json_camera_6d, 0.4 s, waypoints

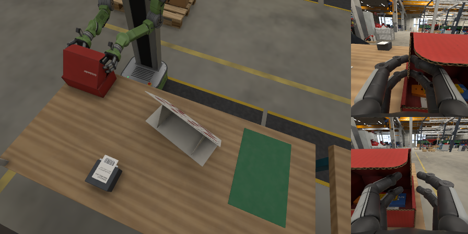R -630 -386 1032, -34 86 -38, -94 -33 10, 31, tips 19 -24 146, 18 23 146, -18 23 146, -18 -23 146. L -424 -287 992, -33 86 -39, -94 -32 10, 0, tips 19 6 145, 18 -7 146, -18 -8 145, -18 5 145. Base. Camera 1716, 4 -45 -89
{"right": {"position": [-0.630, -0.386, 1.032], "rotation": [0.036, -0.388, -0.921, -0.940, -0.326, 0.101], "gripper": 0.031, "thumb": [0.019, -0.024, 0.146], "index": [0.018, 0.023, 0.146], "middle": [-0.018, 0.023, 0.146], "ring": [-0.018, -0.023, 0.146]}, "left": {"position": [-0.424, -0.287, 0.992], "rotation": [0.039, -0.396, -0.918, -0.944, -0.315, 0.096], "gripper": 0.000, "thumb": [0.019, 0.006, 0.145], "index": [0.018, -0.007, 0.146], "middle": [-0.018, -0.008, 0.145], "ring": [-0.018, 0.005, 0.145]}, "base": [0.000, 0.000, 0.000]}

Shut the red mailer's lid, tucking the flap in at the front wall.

{"right": {"position": [-0.655, -0.406, 1.031], "rotation": [0.186, -0.114, -0.976, -0.922, -0.364, -0.133], "gripper": 0.073, "thumb": [0.019, -0.045, 0.146], "index": [0.018, 0.045, 0.146], "middle": [-0.018, 0.045, 0.147], "ring": [-0.018, -0.045, 0.146]}, "left": {"position": [-0.424, -0.286, 0.992], "rotation": [0.038, -0.398, -0.916, -0.944, -0.314, 0.098], "gripper": 0.000, "thumb": [0.019, -0.017, 0.131], "index": [0.017, 0.026, 0.125], "middle": [-0.019, 0.026, 0.122], "ring": [-0.019, -0.026, 0.125]}, "base": [0.000, 0.000, 0.000]}
